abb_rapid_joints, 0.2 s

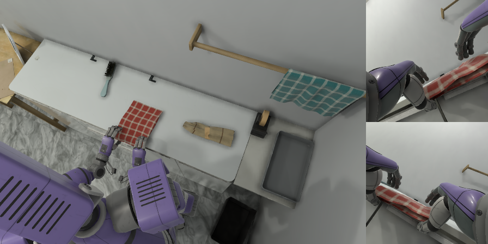R joints 11 13 -53 87 -93 -80 114, 384 -107 800, 75 -30 -58, 50 -31 81, 58, tips 15 11 124, 21 83 126, 4 83 126, -13 84 122. L joints 55 30 -96 74 -100 -46 159, 477 -11 794, 59 -56 -58, -50 32 -81, 59, tips 15 -10 125, 21 -83 126, 4 -83 125, -13 -84 121. Torso joints 484. Base. Camera -37 -299 1965, 37 -4 -93, -33 -94 -8
T_ROB_R: MoveAbsJ [11.4,13.4,-53.2,87.2,-92.6,-80.0,113.6], vmax, fine, tool0;
T_ROB_R: g_MoveTo 57.5;
T_ROB_R: Set_thumb [15.3,10.7,124.4];
T_ROB_R: Set_index [21.0,83.3,125.6];
T_ROB_R: Set_middle [3.9,83.1,125.8];
T_ROB_R: Set_ring [-12.6,84.0,121.5];
T_ROB_L: MoveAbsJ [55.2,29.6,-96.3,74.1,-99.9,-46.5,158.9], vmax, fine, tool0;
T_ROB_L: g_MoveTo 58.5;
T_ROB_L: Set_thumb [15.2,-9.8,124.8];
T_ROB_L: Set_index [20.9,-83.2,125.5];
T_ROB_L: Set_middle [3.8,-83.5,125.3];
T_ROB_L: Set_ring [-12.5,-84.3,121.3];
Set_torso [483.7];
Set_base [0.0,0.0,0.0];

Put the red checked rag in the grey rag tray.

T_ROB_R: MoveAbsJ [11.5,13.5,-53.1,87.2,-92.5,-79.9,113.6], vmax, fine, tool0;
T_ROB_R: g_MoveTo 57.8;
T_ROB_R: Set_thumb [15.3,10.5,124.4];
T_ROB_R: Set_index [21.0,83.4,125.6];
T_ROB_R: Set_ring [-12.6,84.1,121.5];
T_ROB_L: MoveAbsJ [55.4,29.4,-96.3,73.7,-100.0,-46.4,159.0], vmax, fine, tool0;
T_ROB_L: g_MoveTo 58.6;
T_ROB_L: Set_thumb [15.2,-9.9,124.8];
T_ROB_L: Set_index [20.8,-83.7,125.4];
T_ROB_L: Set_ring [-12.5,-83.4,121.6];
